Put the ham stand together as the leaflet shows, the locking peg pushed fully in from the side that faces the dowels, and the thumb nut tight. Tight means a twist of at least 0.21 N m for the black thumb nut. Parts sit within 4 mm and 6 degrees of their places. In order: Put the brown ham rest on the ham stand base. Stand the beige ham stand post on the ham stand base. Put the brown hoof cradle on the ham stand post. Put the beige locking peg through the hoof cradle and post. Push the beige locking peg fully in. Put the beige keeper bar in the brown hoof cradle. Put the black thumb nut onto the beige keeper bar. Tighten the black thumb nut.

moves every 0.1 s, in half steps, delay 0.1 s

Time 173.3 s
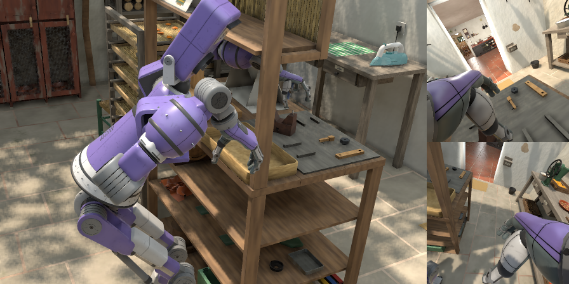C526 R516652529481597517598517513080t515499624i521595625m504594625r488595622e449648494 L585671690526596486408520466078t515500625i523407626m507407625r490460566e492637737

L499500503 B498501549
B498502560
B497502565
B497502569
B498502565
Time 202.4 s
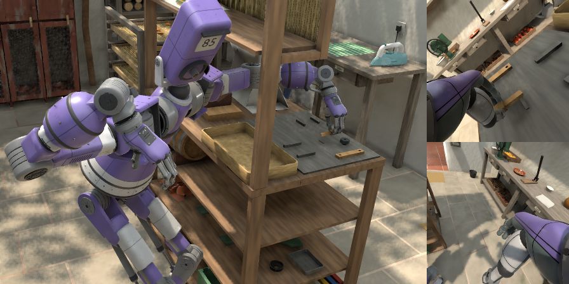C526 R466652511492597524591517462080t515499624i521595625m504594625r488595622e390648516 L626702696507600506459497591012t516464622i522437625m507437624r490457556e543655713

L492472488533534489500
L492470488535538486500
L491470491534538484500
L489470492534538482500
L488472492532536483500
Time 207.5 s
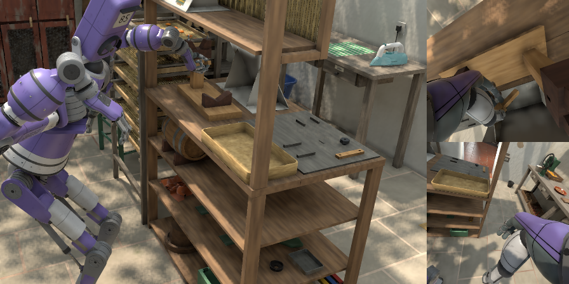C526 R427652564483597519598517500080t515499624i521595625m504594625r488595622e356648540 L496667791586512549502402520011t515464623i525437625m505439625r490457556e387646784

L491498524527522496500
L491500519522518496500
L494500511514510496500
hold
hold
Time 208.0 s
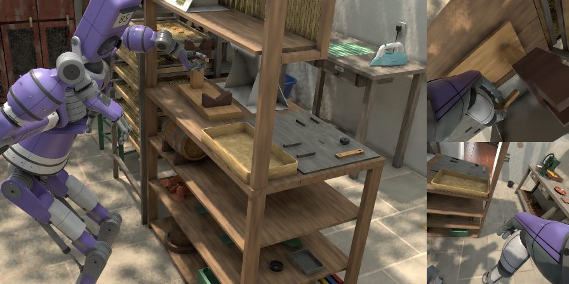C526 R427652565483597519598517500080t515499624i521595625m504594625r488595622e356648540 L494666796594499535500400497012t516464623i525437625m506439625r490457556e378644783

hold
hold
L502500499
hold
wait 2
L506500489506498504500
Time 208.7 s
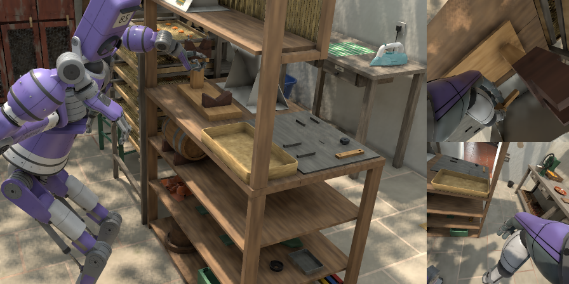C526 R427652565483597519598517500080t515499624i521595625m504594625r488595622e356648540 L494666796594499535500400497012t516464623i525437625m506439625r490457556e378644783

L511500475513494509500
L514500465518490514500
L516500459520488515500
L516498455522488514500t505477490i496516494
L516498455522488514500t505474488i496517493m499512494
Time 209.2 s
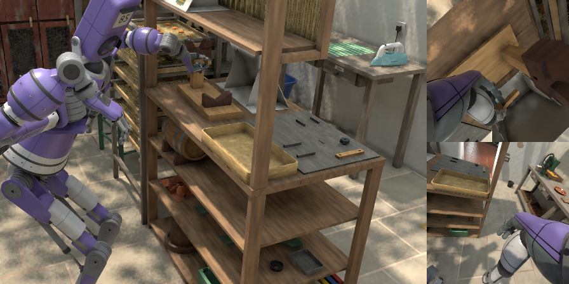C526 R427652564483597519598517500080t515499624i521595625m504594625r488595622e356648540 L497666788591503541511402484011t516464623i525437625m506439625r490457556e387645784

L515498462519488513500t505471486i496519492m499514494
L512500470516490510500t503468483i497519492m500515493
L508500483t502465481i497520491m500515493
Lt500470485i498518493m500512494
Lt498474488i498516494m499511495
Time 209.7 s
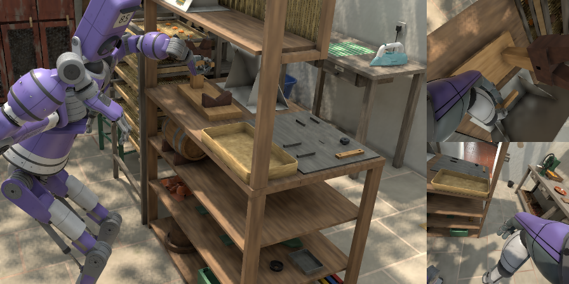C526 R428652564483597519598517500080t515499624i521595625m504594625r488595622e356648540 L500666781587505549521406472009t520463623i523438625m505440624r490457556e404648784

Lt498477490i498514495m500509496
L499500503t497479491i497513495m500508496
L491500519500502500500t497480492m501508497
L484502536497506499500i499513496
L477502550496508497500t498479491i499513495m500510496
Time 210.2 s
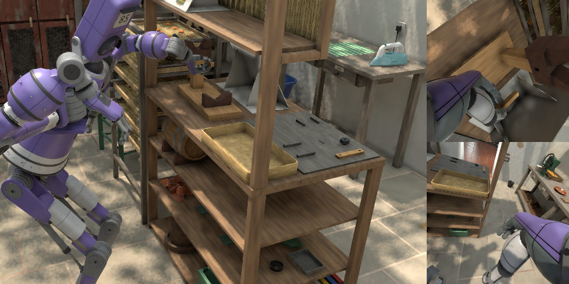C526 R428652564483597519598517500080t515499624i521595625m504594625r488595622e356648540 L499666783588505548521406472011t518464623i523439625m506439625r490457556e402648784

L475500556496508497500e434490500
L477500555496508497500
L481500549496508497500t501477491i498511496m500511495
L485502538
L489500523t502475489i498512496m500513494
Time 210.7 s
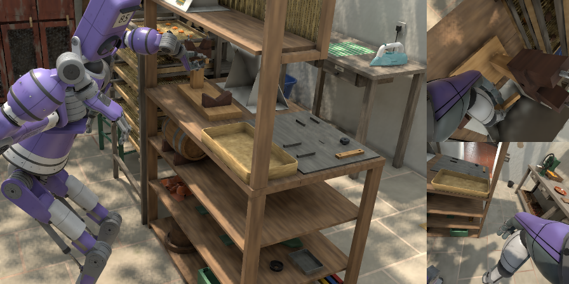C526 R427652565483597519598517500080t515499624i521595625m504594625r488595622e356648540 L493666797591504541517405474011t516465623i524440624m506438625r490457556e386645784

L494500511t502473488i498513495
Lt501477490i498511496m499512495
Lt501479491i498510496m499511495
Lt501480492
Lt500483494i499508497m499509496
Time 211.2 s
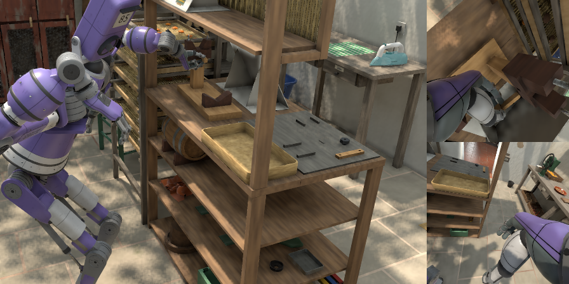C526 R427652565483597519598517500080t515499624i521595625m504594625r488595622e356648540 L492666799591505541517405474011t516464623i523440624m507438625r490457556e383644784

L501500497t500487496i499506498m499507497
Lt499490497i499504499m499505498
L501500497t499492497i499503499m500504498
Lt499494498i500502500m500503499
L502500499t500495499i500502500
Lt500496499i500501500m500503499
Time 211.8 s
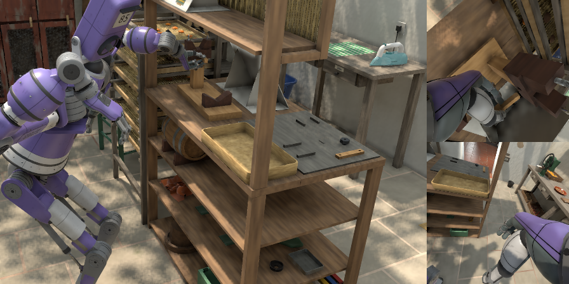C526 R427652565483597519598517500080t515499624i521595625m504594625r488595622e356648540 L492666798591504541517405474012t515465624i523439625m506437625r490457556e383644784

Lr500500501
hold
L499500498t500497499m500502499r500501502
L504500489497500499500
L510498478492498497500r500501502
L514498465488498497500t500496499m500503499
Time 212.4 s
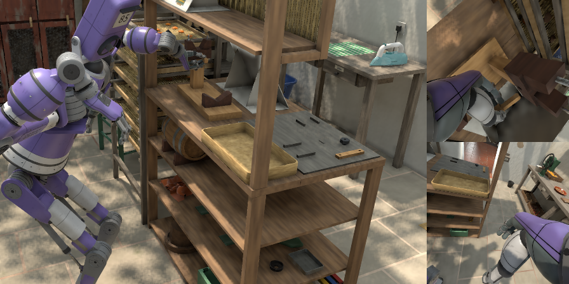C526 R427652565483597519598517500080t515499624i521595625m504594625r488595622e356648540 L493666798591505541516405475013t515466624i524439625m506437625r490458557e384644784

L516500459485496496500
L517500457485496496500
L517498457487498495500r500500501
L516498464487498495500
L512500473489498496500
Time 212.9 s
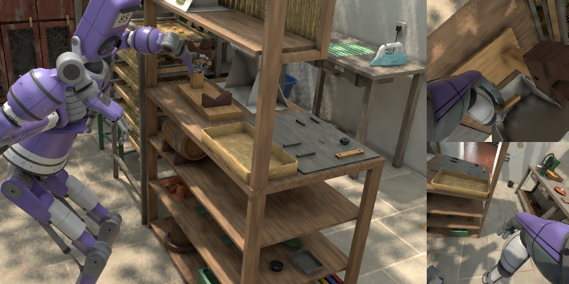C526 R427652565483597519598517500080t515499624i521595625m504594625r488595622e356648540 L497666787590506543513402487012t515465624i524439625m506438625r490458559e391645785

L506500484495498498500
hold
hold
hold
L493500519500502500500
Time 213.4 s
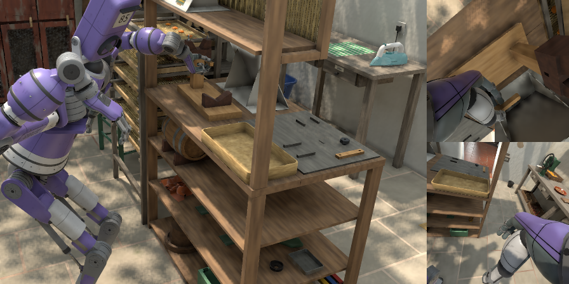C526 R427652565483597519598517500080t515499624i521595625m504594625r488595622e356648540 L499666783589507544511401492011t515465624i524439625m506438625r490458559e394646785

L486500535
L478500548497504499500e454496497
L477500550497504499500e452496496
L479500550500504500500e458496495
L481502544500504500500t501497500m500502500e469498495
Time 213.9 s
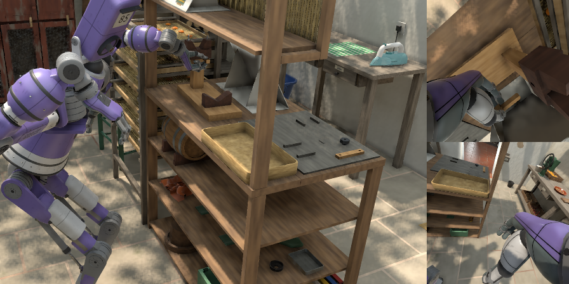C526 R427652565483597519598517500080t515499624i521595625m504594625r488595622e356648540 L494666794591507542511401493011t515465624i524439625m506438625r490458559e385645784

L487500533e476496496
L492500521i500502500e486498498
L496500511t500496499
Li500503499m500503499
hold
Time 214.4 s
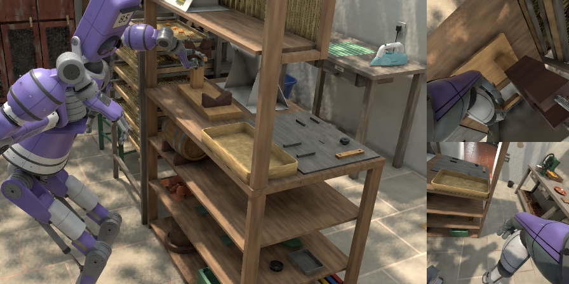C526 R427652565483597519598517500080t515499624i521595625m504594625r488595622e356648540 L492666800591507540510401493010t516464624i524440625m506438625r490458559e380644783

hold
L499502498503500501500
hold
L497502504503500501500
hold
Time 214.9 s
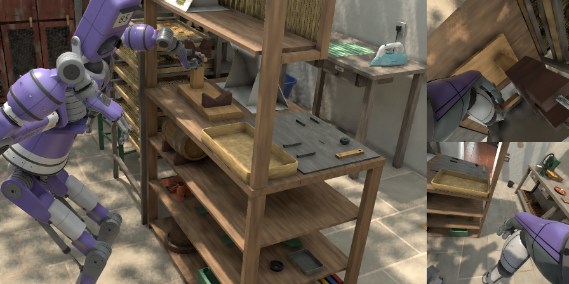C526 R427652564483597519598517500080t515499624i521595625m504594625r488595622e356648540 L491666800591507540511401492010t516465624i524440625m506439625r490458559e380644783

L496500506
L497500508
L498500510
L495500509t500494498i499502500m500503499
L496500506
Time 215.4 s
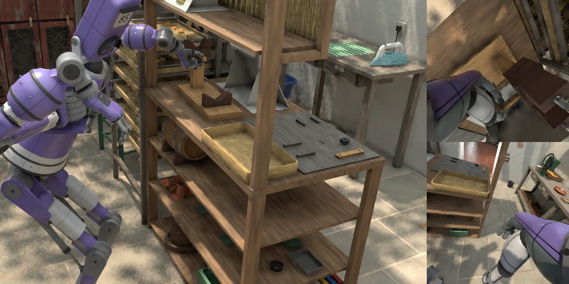C526 R427652564483597519598517500080t515499624i521595625m504594625r488595622e356648540 L491666802591507540511401491011t516465624i524440625m506439625r490458559e379644783

Lt500493498
Lr500500499
hold
hold
hold
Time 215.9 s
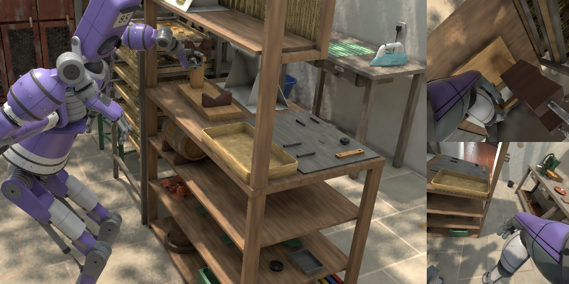C526 R427652565483597519598517500080t515499624i521595625m504594625r488595622e356648540 L490666802591507540511401491012t516465624i523439626m506438626r490458559e378644783

hold
hold
L498500505499502498500
L496498511
L493498514
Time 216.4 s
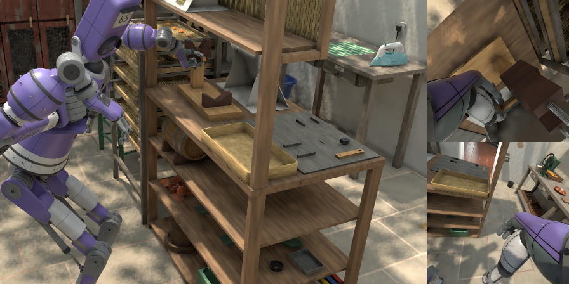C526 R428652564483597519598517500080t515499624i521595625m504594625r488595622e356648540 L490666803592506540510401491012t516465624i523439626m506438626r490458559e378644783

L493500514
L495500513
L496500511
L497500508
L496500506t500495498i500502499m500503499
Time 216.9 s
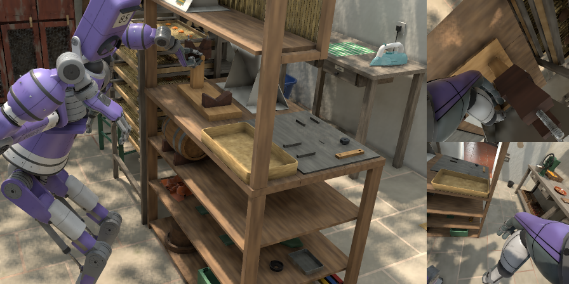C526 R427652565483597519598517500080t515499624i521595625m504594625r488595622e356648540 L489666806592506539510401491011t516465624i523439626m506438626r490458559e376643782

Lt500498500i500501500m500501500
Lt500501500i500499500m500499500
Lt500502500i500498500m500499500
Lt500502500i500498500m500498500
Lt500503500i500497500m500497500
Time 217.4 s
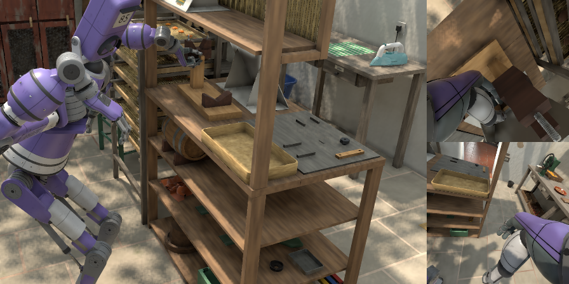C526 R427652565483597519598517500080t515499624i521595625m504594625r488595622e356648540 L488666807592506540510401491015t516467624i524438626m506437626r490458559e376643782

Lt500506500i500495500m500495500r500500501
Lt500510500i500491500m500492500r500501504
Lt499508500i500493500m500494499r500501505
Lr500501505
hold
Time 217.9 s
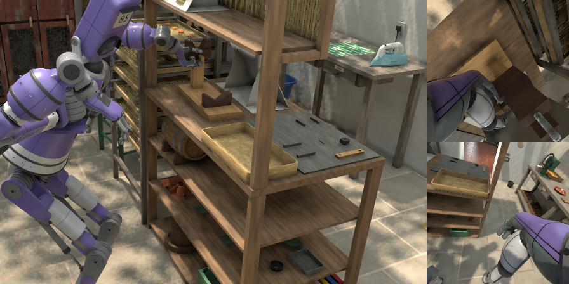C526 R427652564483597519598517500080t515499624i521595625m504594625r488595622e356648540 L488666807592506540510401491033t515477624i524429626m506429625r490459563e376643782

Lr500500502
L502500499
L503500492r500500501
L506500484
L513500467500496500500
L520500453500492500500
